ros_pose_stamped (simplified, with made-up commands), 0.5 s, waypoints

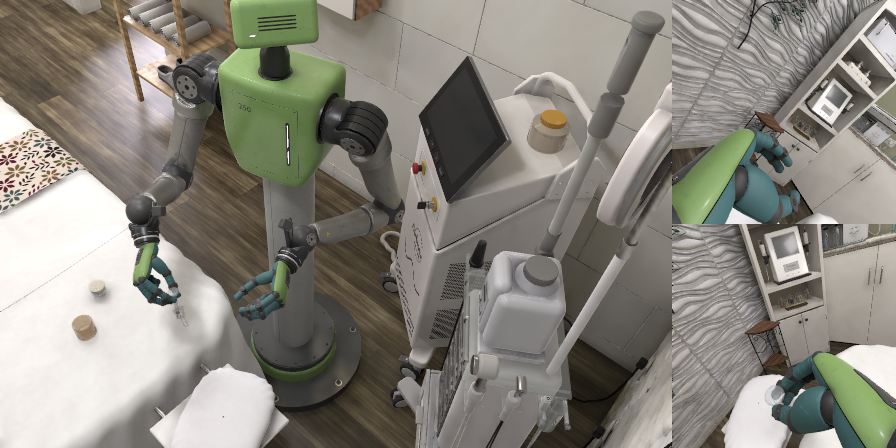R 491 -55 954, 7 77 -64, 100 -9 1, 3, tips 15 38 125, 24 55 126, 6 56 125, -10 43 56, -22 42 51. L 456 117 983, 74 -63 -22, -65 -76 -3, 30, tips 15 -25 124, 24 -69 125, 6 -69 125, -10 -40 66, -22 -39 60. Camera 1103 603 2124, -63 -26 -74, -41 91 4
right_pose: {position: {x: 0.4913, y: -0.0545, z: 0.9535}, orientation: {x: -0.666, y: -0.612, z: -0.317, w: 0.285}}
right_gripper: {position: 0.0030}
right_thumb: {thumb_x: 0.0148, thumb_y: 0.0379, thumb_z: 0.1250}
right_index: {index_x: 0.0243, index_y: 0.0553, index_z: 0.1260}
right_middle: {middle_x: 0.0060, middle_y: 0.0564, middle_z: 0.1253}
right_ring: {ring_x: -0.0100, ring_y: 0.0432, ring_z: 0.0556}
right_little: {little_x: -0.0220, little_y: 0.0420, little_z: 0.0509}
left_pose: {position: {x: 0.4561, y: 0.1173, z: 0.9830}, orientation: {x: 0.730, y: -0.280, z: 0.588, w: 0.207}}
left_gripper: {position: 0.0296}
left_thumb: {thumb_x: 0.0151, thumb_y: -0.0245, thumb_z: 0.1238}
left_index: {index_x: 0.0236, index_y: -0.0691, index_z: 0.1251}
left_middle: {middle_x: 0.0064, middle_y: -0.0692, middle_z: 0.1251}
left_ring: {ring_x: -0.0101, ring_y: -0.0403, ring_z: 0.0663}
left_little: {little_x: -0.0217, little_y: -0.0393, little_z: 0.0599}

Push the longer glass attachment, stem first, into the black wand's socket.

right_pose: {position: {x: 0.4921, y: -0.0537, z: 0.9535}, orientation: {x: -0.665, y: -0.613, z: -0.317, w: 0.284}}
right_gripper: {position: 0.0000}
right_thumb: {thumb_x: 0.0177, thumb_y: 0.0526, thumb_z: 0.1201}
right_index: {index_x: 0.0224, index_y: 0.0474, index_z: 0.1233}
right_middle: {middle_x: 0.0058, middle_y: 0.0509, middle_z: 0.1226}
right_ring: {ring_x: -0.0102, ring_y: 0.0435, ring_z: 0.0554}
right_little: {little_x: -0.0216, little_y: 0.0421, little_z: 0.0510}
left_pose: {position: {x: 0.4455, y: 0.0152, z: 0.9174}, orientation: {x: 0.703, y: -0.326, z: 0.573, w: 0.266}}
left_gripper: {position: 0.0302}
left_thumb: {thumb_x: 0.0152, thumb_y: -0.0239, thumb_z: 0.1237}
left_index: {index_x: 0.0236, index_y: -0.0692, index_z: 0.1251}
left_middle: {middle_x: 0.0064, middle_y: -0.0693, middle_z: 0.1248}
left_ring: {ring_x: -0.0102, ring_y: -0.0403, ring_z: 0.0654}
left_little: {little_x: -0.0214, little_y: -0.0393, little_z: 0.0600}
